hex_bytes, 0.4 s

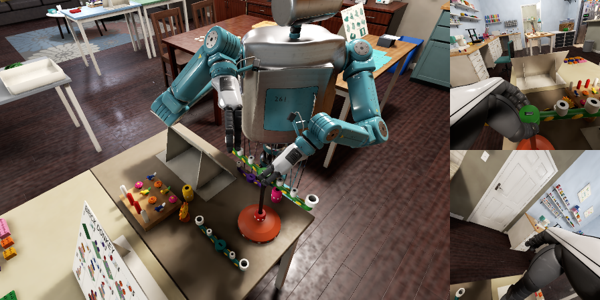R 7 372 463, 1 97 -26, 4 -26 -96, 96, tips 15 -12 123, 21 106 124, 4 106 125. L 109 583 534, -46 83 30, 53 -1 85, 34, tips 15 -22 124, 22 -71 125, 4 -71 125. Base. Camera 1628, -2 67 74, 100 3 0

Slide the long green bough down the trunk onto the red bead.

8008008008008008000008008008008008008008008008006097F6AE1800800800CCB800800800800800800800800800800800800
